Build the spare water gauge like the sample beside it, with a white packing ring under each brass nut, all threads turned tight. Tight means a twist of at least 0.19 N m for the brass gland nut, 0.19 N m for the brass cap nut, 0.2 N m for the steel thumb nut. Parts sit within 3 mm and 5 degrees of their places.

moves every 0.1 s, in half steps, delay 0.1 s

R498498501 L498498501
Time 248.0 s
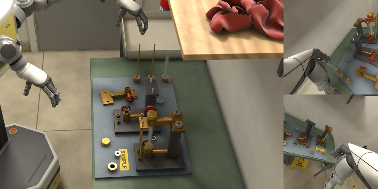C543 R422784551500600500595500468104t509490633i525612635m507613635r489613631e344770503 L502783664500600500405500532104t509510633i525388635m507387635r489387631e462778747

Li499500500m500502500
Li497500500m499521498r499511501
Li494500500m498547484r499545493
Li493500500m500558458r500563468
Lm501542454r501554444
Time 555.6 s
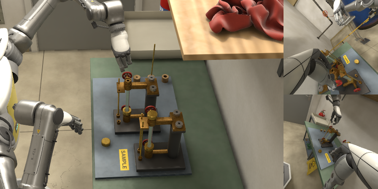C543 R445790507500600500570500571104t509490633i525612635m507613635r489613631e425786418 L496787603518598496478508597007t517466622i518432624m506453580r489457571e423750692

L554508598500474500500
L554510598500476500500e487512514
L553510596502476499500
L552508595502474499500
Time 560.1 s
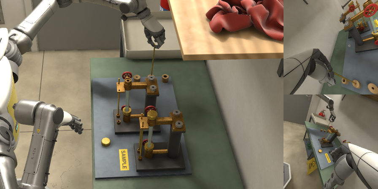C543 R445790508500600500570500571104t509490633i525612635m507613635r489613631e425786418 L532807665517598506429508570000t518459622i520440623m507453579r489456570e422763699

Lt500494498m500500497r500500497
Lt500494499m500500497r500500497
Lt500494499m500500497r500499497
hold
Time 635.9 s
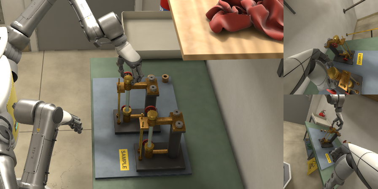C543 R444790508500600500570500571104t509490633i525612635m507613635r489613631e425786418 L501794593499600501414499552044t514480634i526420635m507419636r489457571e426735678

L498498501499400498500e503448429
L499500503501400497500
L498498501502400496500e516452399
L498498501502400499500
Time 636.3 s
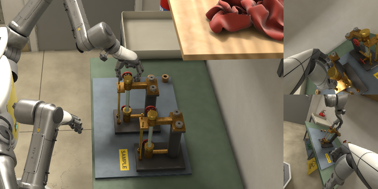C543 R445790508500600500570500571104t509490633i525612635m507613635r489613631e425786418 L502794593500600499402500480044t514480634i526420635m507419636r489457571e426724664

L498498501502400499500e521468384
L498498504502398499500
L497498502502398499500
L497500502503402501500
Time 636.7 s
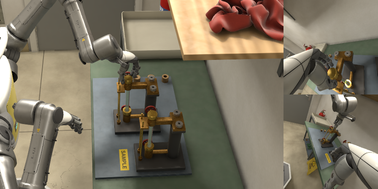C543 R445790508500600500570500571104t509490633i525612635m507613635r489613631e425786418 L502794593501600499443499418044t514480634i526420635m507419636r489457571e430717641

L497498502503416501500e525512412
L497498502503432501500
L496498500500460500500
hold
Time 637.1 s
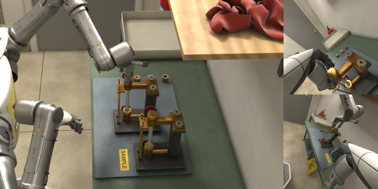C543 R445790508500600500570500571104t509490633i525612635m507613635r489613631e425785418 L502794593501600500497500400044t514480634i526420635m507419636r489457571e435718624

hold
hold
hold
Lt501496500i500503500m500504500
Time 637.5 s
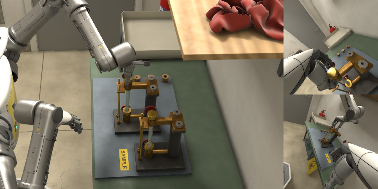C543 R444790508500600500570500571104t509490633i525612635m507613635r489613631e425785418 L502794593501600500499500400044t514480634i526420635m507419636r489457571e436719623

Lt501494500i500504500m500506500
Li500504500
Lt501495500i500504500m500506500
Lt500501500i500504500m500506500
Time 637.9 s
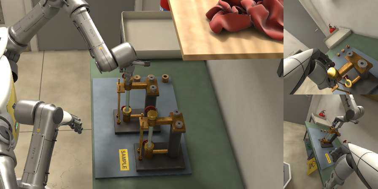C543 R445790508500600500570500571104t509490633i525612635m507613635r489613631e425786418 L502794593501600500499500400035t514475634i526424635m507425636r489457571e436719623

Lt500501500i500504501m500506500
Lt501493499i500501500m500503499
Lt502479495i499506498m500508496r500499498
Lt503468490i498512496m500513494r500500497
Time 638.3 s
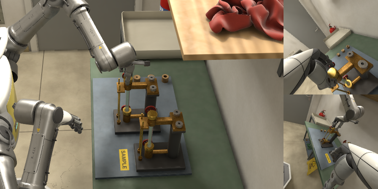C543 R445790508500600500570500571104t509490633i525612635m507613635r489613631e425786418 L502794593501600500499500400031t515474634i526426635m507427636r489457571e436719623

Lt504466488i498514495m499515493r500500497
L498498504500514500500t503467488i498515495m499517493r500500497
L499498505500540500500t503468489r500500497
L499496505500564500500t503468489i498515496r500500497
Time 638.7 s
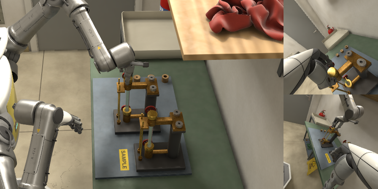C543 R445790508500600500570500571104t509490633i525612635m507613635r489613631e425786418 L502795593500600500490500400029t515472634i526427635m506428635r489456567e435719624

L498496504500584500500t503467488r500500497e478490570
L498498504500596500500t503467488r500499497
L498498504500600500500t503467488i498514496r500499497
L498498504499600498500t503467488e481518608
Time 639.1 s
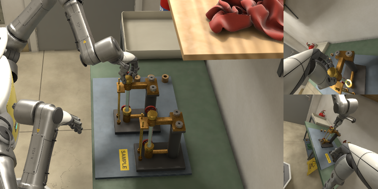C543 R444790508500600500570500571104t509490633i525612635m507613635r489613631e425786418 L502795593500600501433500426029t515472634i526427635m506428635r489456563e431717639

L498496504499600498500t503467488r500499498
L498498504500600500500t503467488
L498498504498600501500t503468489r500499499e487548598
L498496504498600501500t503468489r500499499
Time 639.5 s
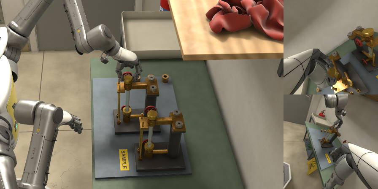C543 R445790508500600500570500571104t509490633i525612635m507613635r489613631e425786418 L502795593500600501400500501029t515472634i526427635m506428635r489455561e426725666

L498496504498600501500t503468489
L498496501497600499500t502468489
L496496498497600499500t502469489i498518495m501514494
L493496492498602501500t502470489m501511496
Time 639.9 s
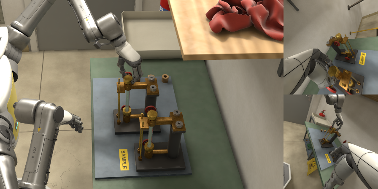C543 R445790509500600500570500571104t509490633i525612635m507613635r489613631e425786418 L502795595501600501420500561025t515469634i525424635m505433634r489454560e426734677

L489496488498602501500t502471489i498524493m501510496e556570505
L483494487499602503500t503471489i499521495m500510496e565568486
L479494487501604502500t503472489e575568466
L476494491499596503500t503473489m500505497e573558454
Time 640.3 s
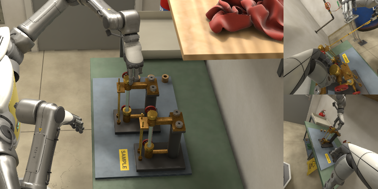C543 R446790509500600500570500571104t509490633i525612635m507613635r489613631e425786418 L505795595502600501482499598017t516465633i525422636m506442632r489454560e435748680

L474492492500582504500t502474489e562546448
L474492494501558502500t502474489i499523494m501499500e546528455
L474494499501530502500t502473489e524512473
Lt503473489
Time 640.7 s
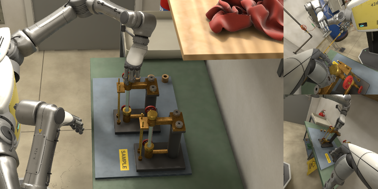C543 R446790508500600500570500571104t509490633i525612635m507613635r489613631e424786418 L505795593502600499532500595014t516465633i525422636m506449627r489454560e447757671

Lt503473489
Lt503473489
Lt503473489
Lt503473489
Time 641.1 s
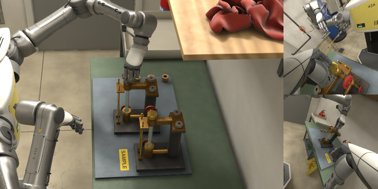C543 R445790508500600500570500571104t509490633i525612635m507613635r489613631e424785418 L504795593502600500532500595014t516465633i525421636m506448627r489454560e448757671

Lt502474489
Lt502474489
Lt502474489
Lt502474489
Lt502474489
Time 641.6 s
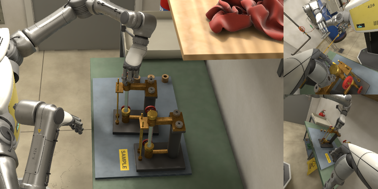C543 R445790508500600500570500571104t509490633i525612635m507613635r489613631e424785418 L504795592502600499533500594014t516464633i526421637m506447628r489454560e448757671

Lt501487496i499512498m500499501
Lt500501500i500501500m500501500
Li500499500m500499500
L481496506
Lt500500499i500500499m500498500
Lt500501500
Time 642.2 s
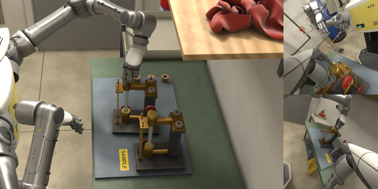C543 R445790508500600500570500571104t509490633i525612635m507613635r489613631e424785418 L504795593502600500533500594018t516466633i526418637m505446628r489454560e448757671

Lt499505500i500497499m501493501r500500501
Lt498511501i500496500m501479506r500502505
Lt498512501i500494499m501472507r500501506
Li500497500m502465509r500501506
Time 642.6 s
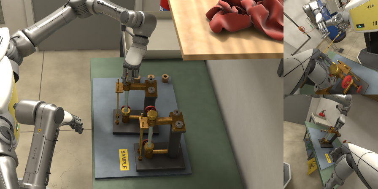C543 R445790508500600500570500571104t509490633i525612635m507613635r489613631e424785418 L504794594502600500533500594028t515473633i526414636m505443627r489455563e448757671

Li500500499m503461508r500501506
Li500503500m504460508r500501505
Lm505462506
Li500503500m501502501
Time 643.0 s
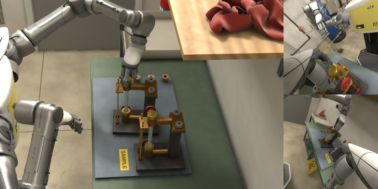C543 R444790508500600500570500571104t509490633i525612635m507613635r489613631e425786418 L501794593501600500533499594055t514479634i526413635m508404635r489456570e447757671

Lm499517500
Li500503500m498519500
Li500503500m499511499
Li500503500m499504500
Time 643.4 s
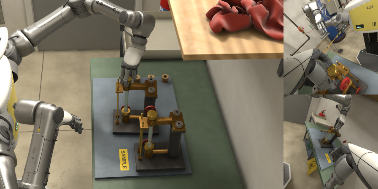C543 R445790508500600500570500571104t509490633i525612635m507613635r489613631e425786418 L502795593501600500534500594047t514479634i526416635m507417636r489456571e448757671

L494496501i500503500
L494496501
hold
hold
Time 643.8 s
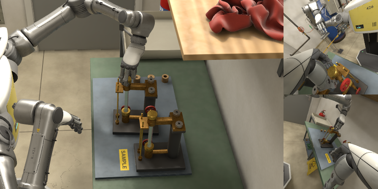C543 R445790508500600500570500571104t509490633i525612635m507613635r489613631e425786418 L501794593501600500534500594044t514479634i526419635m507419636r489456571e448757671

hold
hold
L497488502t500498500i500504500m500504500
L497478502t501496500i500505500m500505500
L500466500500494500500i500501500
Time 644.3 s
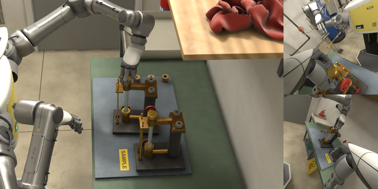C543 R445790508500600500570500571104t509490633i525612635m507613635r489613631e425786418 L501793593501600500534500594043t514479634i526420635m507420636r489456571e448757670

L508460498500484500500t500498500i500501500
L524478493500462500500t500492499i499505499m500504499r500500499
L539502487500440500500t500501500i500502500m500501500r500500501e488478503
L548514487499430498500t500498500i500502500m500502500e484474504
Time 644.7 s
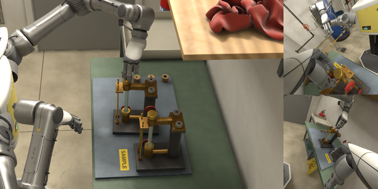C543 R445790508500600500570500571104t509490633i525612635m507613635r489613631e425786418 L504787592500600501520499598034t515474634i526423635m507425635r489456571e447753669

L549514486499426498500t500502500i500499500m500498500e484472500
L549516486499424498500t500501500e484468493
L548516484498426497500e486460483
L545514486498432497500
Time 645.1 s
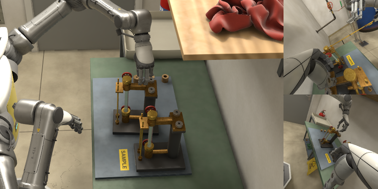C543 R445790508500600500570500571104t509490633i525612635m507613635r489613631e425786418 L515791588499600501466499594033t515474634i525425635m507425635r489456572e443747669

L539512487500438496500
L528512493500454496500
L516512496499474498500
L507510500499488498500
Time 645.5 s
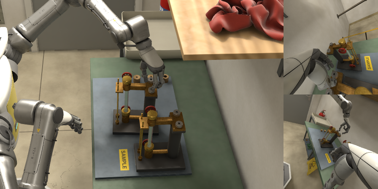C543 R445790508500600500570500571104t509490633i525612635m507613635r489613631e425786418 L524794585500600500429500570034t515474634i525425635m507424635r489456572e441739663

hold
hold
hold
hold
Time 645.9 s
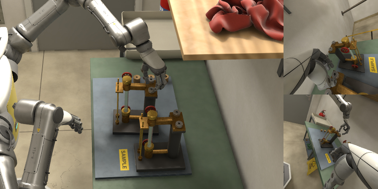C543 R445790508500600500570500571104t509490633i525612635m507613635r489613631e425786418 L526795585500600500425500566034t515474634i525425635m507424635r489456572e441738662

L497498502
L497504502
L498514501
L498522501e508504493
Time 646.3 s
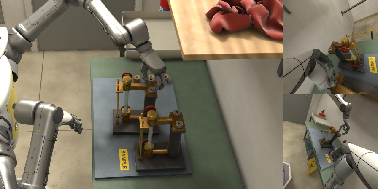C543 R445790508500600500570500571104t509490633i525612635m507613635r489613631e425786418 L525796585501600500425501566034t515474634i525425635m507424635r489456572e441738662

L498526501501500502500
L498518501
Lt500500501
hold
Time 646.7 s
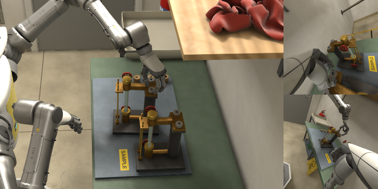C543 R444790508500600500570500571104t509490633i525612635m507613635r489613631e425786418 L526798585500600501425499566033t515474633i525425635m507424635r489456572e442738661

L498516501
hold
Lt500498500i500502500m500503500
Lt500497500i500504500m500505500
hold
